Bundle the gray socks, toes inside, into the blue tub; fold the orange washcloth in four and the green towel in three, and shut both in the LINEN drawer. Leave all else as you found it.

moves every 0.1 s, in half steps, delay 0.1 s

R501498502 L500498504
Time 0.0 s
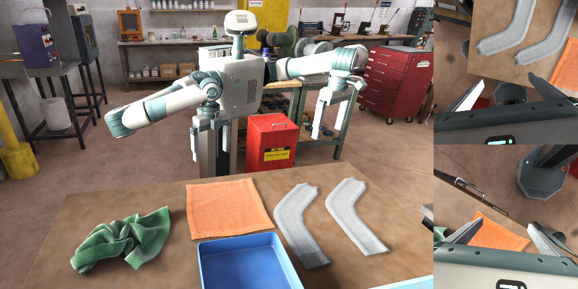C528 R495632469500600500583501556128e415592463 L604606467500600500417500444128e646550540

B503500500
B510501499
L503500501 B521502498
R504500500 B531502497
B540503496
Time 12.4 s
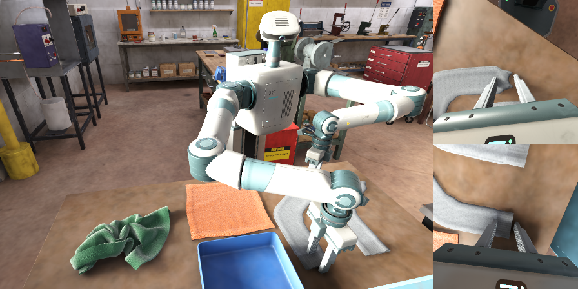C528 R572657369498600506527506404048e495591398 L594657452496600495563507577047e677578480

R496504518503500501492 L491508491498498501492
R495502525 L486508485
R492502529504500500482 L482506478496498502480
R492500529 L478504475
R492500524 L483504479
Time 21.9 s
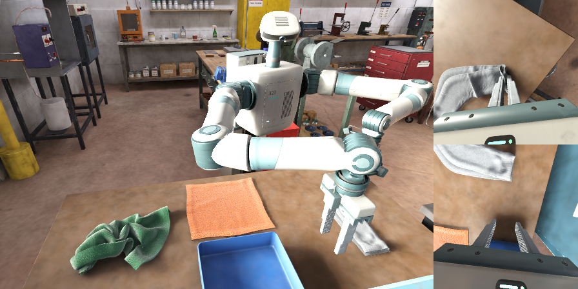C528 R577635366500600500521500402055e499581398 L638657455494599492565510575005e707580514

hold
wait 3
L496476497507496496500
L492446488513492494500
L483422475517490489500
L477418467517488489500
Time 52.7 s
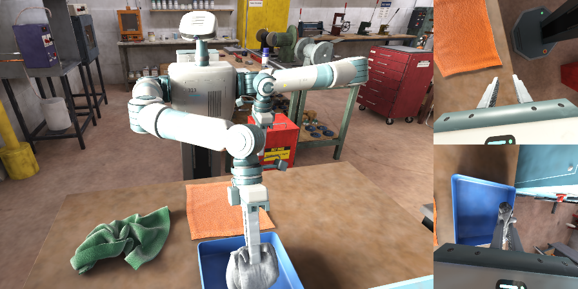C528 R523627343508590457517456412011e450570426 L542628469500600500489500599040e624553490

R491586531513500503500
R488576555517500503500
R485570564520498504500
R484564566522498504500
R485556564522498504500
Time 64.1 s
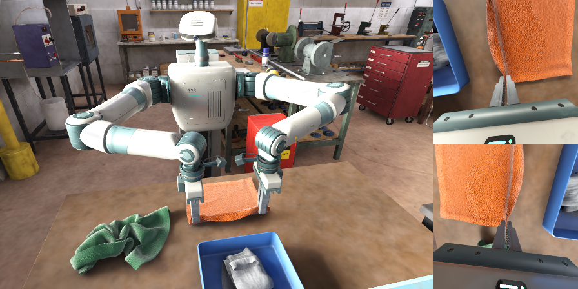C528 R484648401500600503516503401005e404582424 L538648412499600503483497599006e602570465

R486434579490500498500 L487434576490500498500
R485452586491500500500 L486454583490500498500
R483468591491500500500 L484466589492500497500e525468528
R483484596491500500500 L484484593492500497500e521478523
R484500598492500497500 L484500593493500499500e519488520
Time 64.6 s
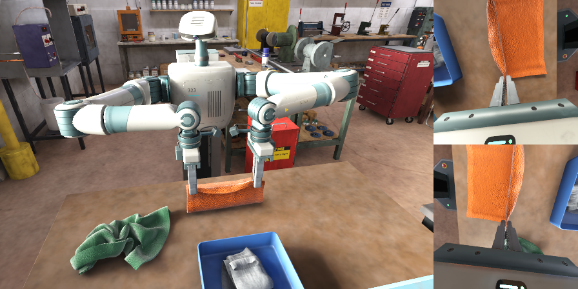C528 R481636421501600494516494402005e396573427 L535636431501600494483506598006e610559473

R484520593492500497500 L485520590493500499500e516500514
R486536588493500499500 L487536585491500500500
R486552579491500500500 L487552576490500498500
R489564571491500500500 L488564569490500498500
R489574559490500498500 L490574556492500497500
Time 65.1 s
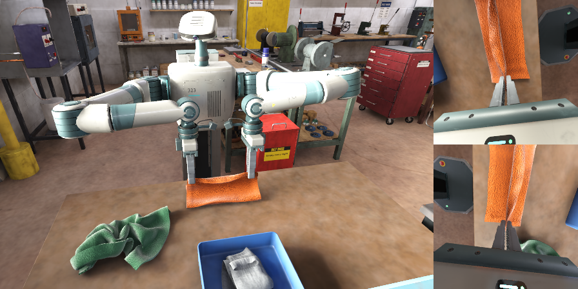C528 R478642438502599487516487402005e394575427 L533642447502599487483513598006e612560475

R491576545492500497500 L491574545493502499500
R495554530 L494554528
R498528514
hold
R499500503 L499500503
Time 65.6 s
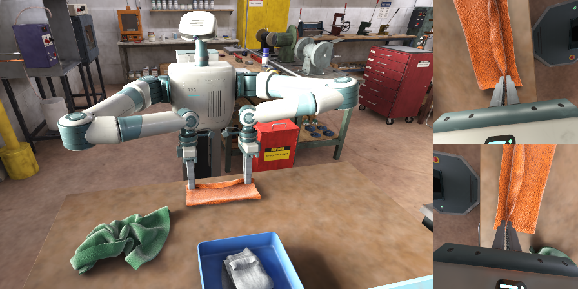C528 R477654445503599483516483403005e396584426 L531654454503599483484517597006e611568472

hold
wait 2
R497496508 L499496507
R496494515498500501505e501490497 L498492514497500499504
R496490520 L496490520
R496484520501500502520 L497484521502500499524
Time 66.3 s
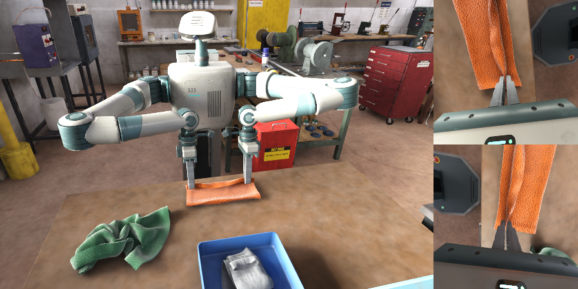C528 R477654446503599483516483403010e396584426 L531654455503599483484517597006e611568472

R498456514513500503500 L500456513514498502500
R500428504524496504510 L507428505525496505510
R502430495521476503500 L521424498527480513500
R503454487512452501500 L538444495523464520500
R504480485504434498500 L553466494519450524500e572510576
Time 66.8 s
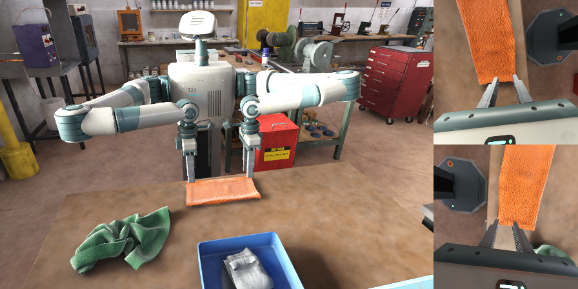C528 R476643447502600493524493403040e394576427 L533643457499600495477504597040e617562479

R503494483499428498503 L561480492517444525504e575518583
R500502482498426496500 L563484493516442523500
R500504482496426497500 L561484492516442523503
R500504482496426497500e476510505 L561484492516442523500
R502502481496426497505e480506505 L562484489516442523503
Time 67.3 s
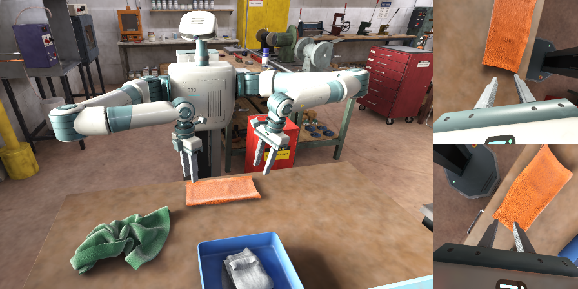C528 R477643443506600496570492429043e389579429 L546638455481598504440485579047e633566498

R500502482497426495500e479510508 L563484488516444523500
R500502482498426496500e483510506 L563484486516444523503
R500502482498426496500 L563484486516442523500
R499504485496426497507 L563484486516442523507e531522571
R500502482496426496500 L563482486516442523500e529518571
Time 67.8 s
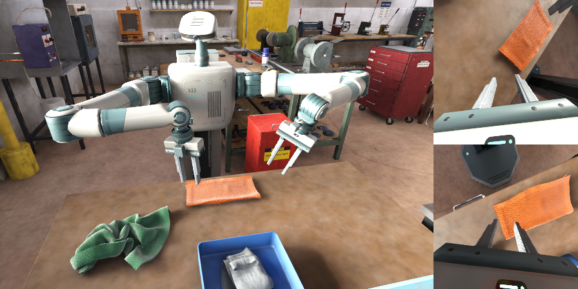C528 R477644440510599499596490472048e386580430 L559636452463593504419466548053e641571512

R499502485496430496500 L558484486515446521500e522512563
R499502489498450496500 L541490493512462514500
hold
hold
hold
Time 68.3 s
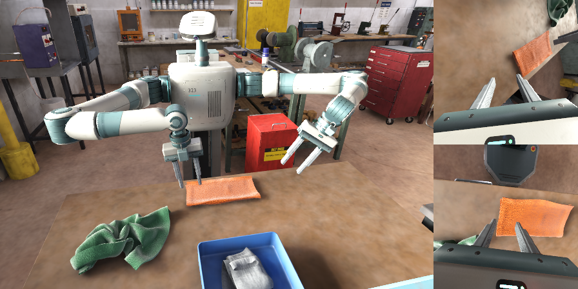C528 R478644436512599502598488516055e384582430 L570633449450587499414451515060e646574524

hold
hold
hold
L496498502
L496498500
hold
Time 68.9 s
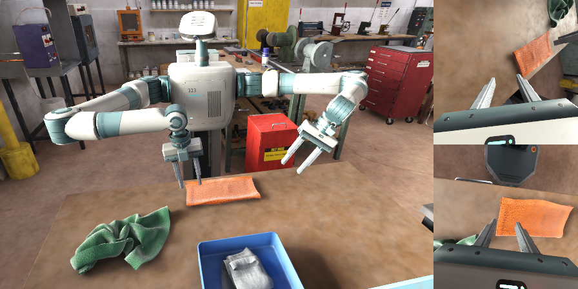C528 R478644436512599502598488516055e384582430 L570633449450587499414451515060e646574524

hold
hold
R497530508500498500500
R498560514500496500500
R498576514
R498564510
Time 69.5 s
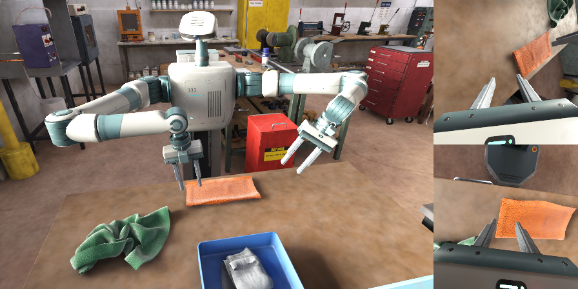C528 R478648437512599502598488517055e384585430 L569633449450587499414451515060e645574524

R498540505
R499518503
R508504503
R516504505500500500491
R523506506
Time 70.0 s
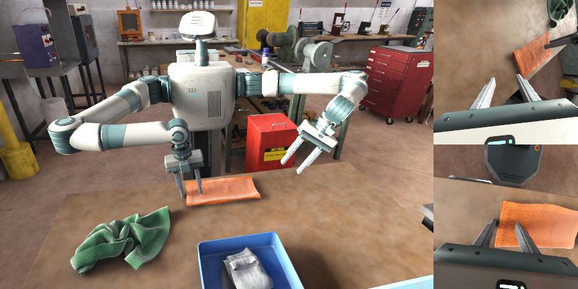C528 R478657438512599502598488518052e386590430 L569633449450587498414451515060e645574524

R526504507500500500490
R529506508499498498490
R528506506501498497490
R519506506
R508506503502500499490
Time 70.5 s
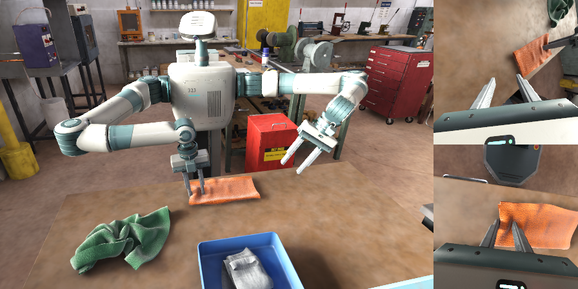C528 R483657439512599502598488518028e391590428 L569633449450587499414451515060e645574524

R502506504500500500490
R498506501500500500491
R496506502500500500491
R496508502501500502494
R496508502501500502494
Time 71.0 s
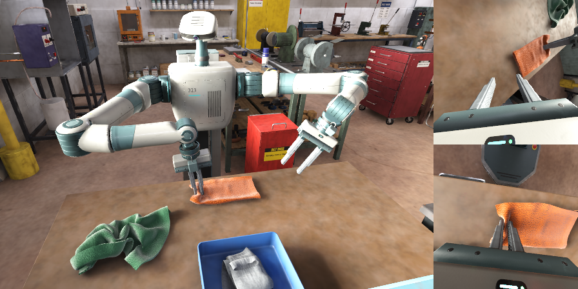C528 R485657439513599502597487518009e391591428 L569633449450587498414451515060e645574524

R496508502501500502495
R496508502500500500495
hold
hold
R507476505500500509500
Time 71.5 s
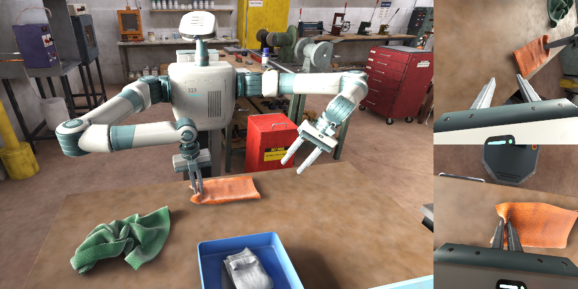C528 R485657439513599502597487518008e391591428 L569633449450587499414451515060e645574524

R520444508498500514500
R537420511498500519500
R551414512496500518500e601422478
R561422514496500518500
R569434517496500518500
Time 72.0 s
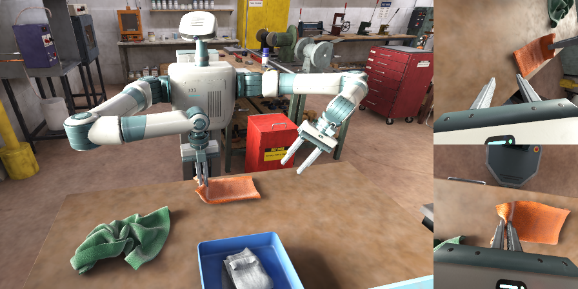C528 R491644441502600500598497519008e409578424 L569633449450587499414451515060e645574524

R576450518497500517500
R581464518497500517500
R583482519497500517500
R585498518496500518500
R581516520496500518500
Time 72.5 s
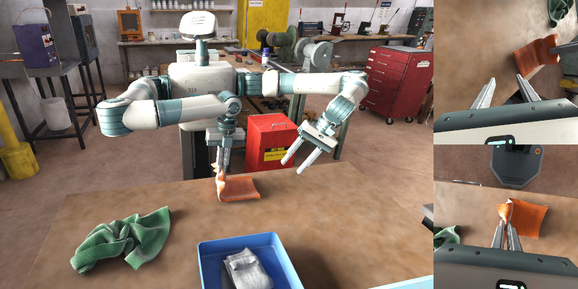C528 R507636444490600499598510518008e431570423 L569633449450587499414451515060e645574524

R576530518496500518500
R568546515495500516500
R560556512495500516500
R548566512495500516500
R538568508496500515500
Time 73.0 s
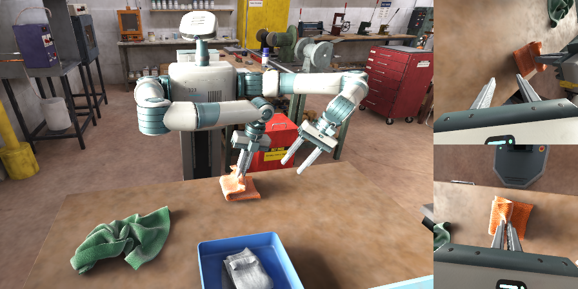C528 R524643447477597496596524518007e457573428 L569633449450587499414451515060e645573524

R521550505496500511500
R508524503
hold
hold
hold
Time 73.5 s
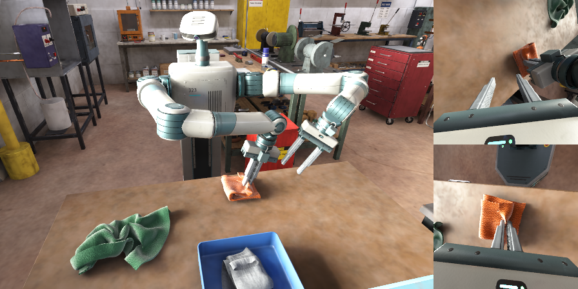C528 R529652448470595494594531517007e467578431 L569633449450587499414451515060e645573524

R506496504 L501498493503488510500
R512492505500500500510 L503498483505478520500
R516488505e523484511 L506498477507468528500
R515480504499500498513e516470510 L507498474506466530500
R509448500503500487500e480454496 L507498474508466529500
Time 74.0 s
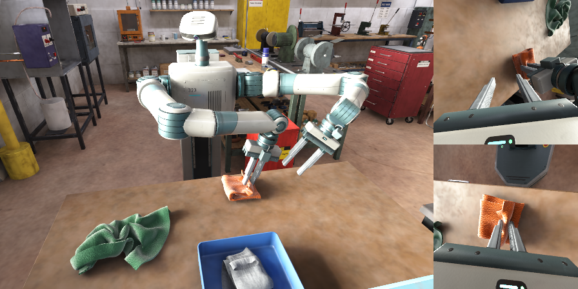C528 R531651448470595494594531517029e470575432 L570633446441580494419441502060e647576528

R498416492504500473510e441454480 L505498475507468528500
R487400466505508466500e406458469 L502496481505478520500
R478410437504516464500e394468468
R474424412504522469500
R475436405504524471500
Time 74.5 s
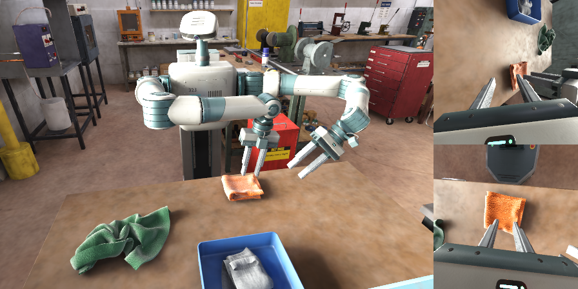C528 R531636443486599497598514514040e456567428 L571633442431571487430430486060e648579531

R481456431504518480500 L499498503
hold
R496492493
hold
hold
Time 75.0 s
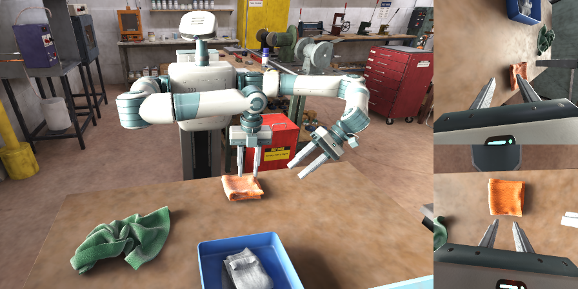C528 R528628430500600501600500503040e443566425 L571633442431571486431429486060e648579531

hold
hold
hold
R496498502 L495498503
hold
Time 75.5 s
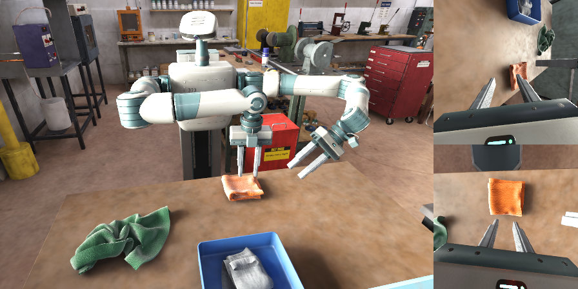C528 R528628430500600500600500503040e443566425 L571633442431571486431429486060e648579531

hold
hold
hold
B500497500
B501490500
L496496500 B502479500
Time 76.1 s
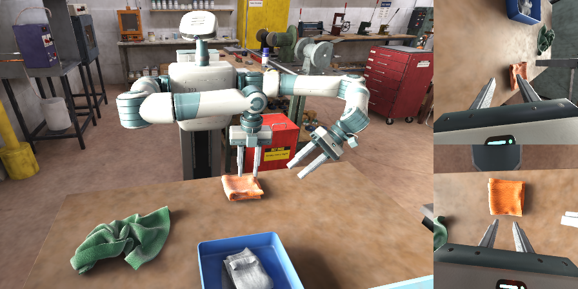C528 R527628430499600500600501503040e441566425 L571633442431571486431429486060e646579530

R491498500499500498500 B503468501
B504457501
B505449500
B505443500
B505438501
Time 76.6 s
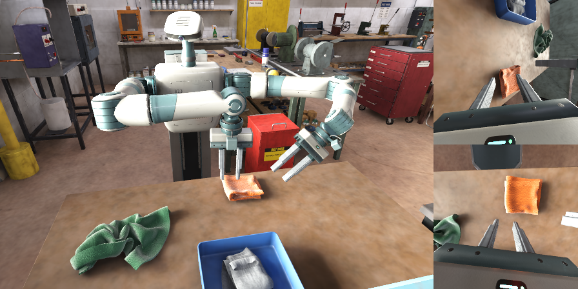C528 R509628425500600500600500503040e424566419 L553633436431571486431429486060e629579525

B506435501
B506434501
B506435500
B506438500
B505443500
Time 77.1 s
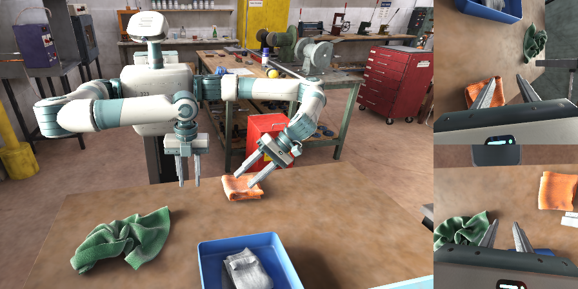C528 R476628415500600500600500503040e391566410 L519633427431571486431429486060e596579516

B504449501
B504457501
B503467500
B502478500
B501489500
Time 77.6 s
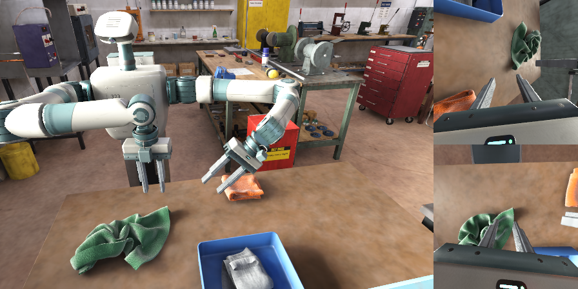C528 R451628408500600500600500504040e367566402 L495633419431571486430430486060e571579509

hold
hold
hold
hold
hold
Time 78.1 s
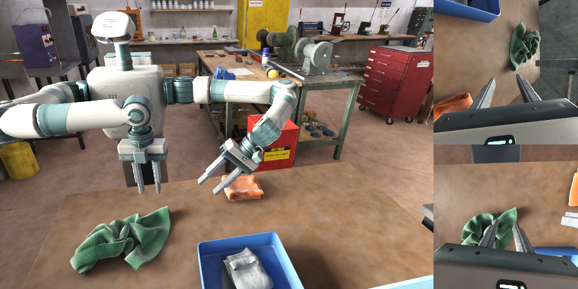C528 R450628407500600500600500504040e364566401 L493633419431571486431429486060e568579508

hold
hold
hold
R499500476502514504500 L460506491500502500500
R499502449501526506500 L420514480500504500500
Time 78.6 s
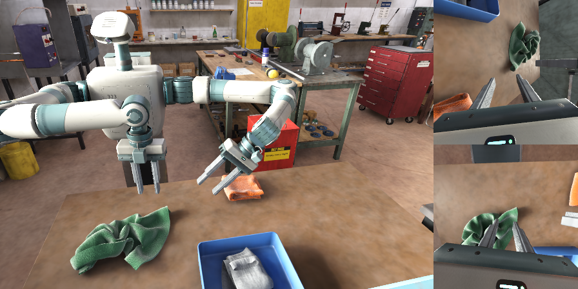C528 R449628407500600500600500504040e364566401 L492633419431571486431429486060e568579508

R499504427502536508500 L390520472500506500500
R499506422502538508503 L385522468500506500500e474498412
R502504423502538508500 L385522471498506501500e467496407
R503504425501538511500 L393518473e464496411
R503504425501538511500 L425512484498504501500e473500437
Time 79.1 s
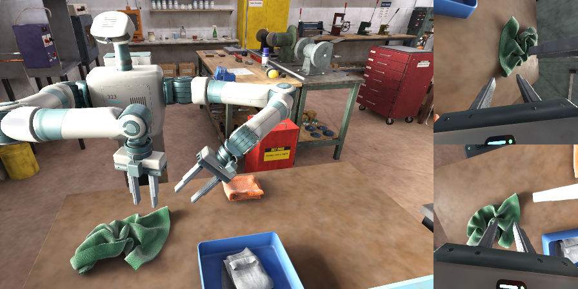C528 R449629393494600503598506480043e368566402 L472637413430571489430429488060e564579492

R503504427500538509500 L461502493e485506465
R503512425499534507500 L488500499500500500500
R506522423499530507504
R510542421
R511554423
